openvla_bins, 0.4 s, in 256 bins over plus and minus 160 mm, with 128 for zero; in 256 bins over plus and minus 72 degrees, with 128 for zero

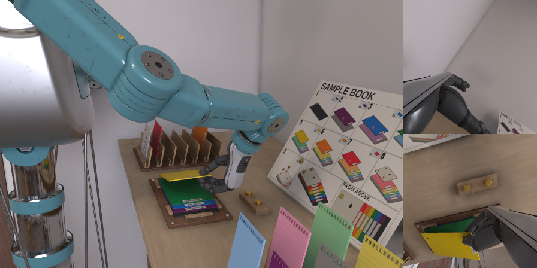R 8 96 882, -75 17 64, 13 99 -10, 0, tips 15 42 123, 21 52 125, 6 54 125. L -154 -219 1226, 75 22 -62, -63 51 -59, 96, tips 15 12 123, 21 -106 124, 4 -106 125. Base. Camera 384, -1 -97 -25

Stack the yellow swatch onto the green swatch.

128 140 131 121 128 118 0 129 128 129 128 128 128 128 128 128 128 128 128 128 128 128 255 128 128 128 128 128 128 128 128 128 128 128 128
